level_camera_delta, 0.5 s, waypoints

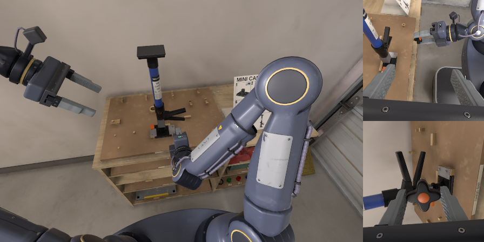R -7 537 377, -11 45 89, 15 89 -43, 49. L -235 290 323, 70 71 12, 16 1 -99, 84. Base. Camera 724, 0 76 65, 100 0 0

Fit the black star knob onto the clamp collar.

R446491549550482446490 L500500500 B500500500
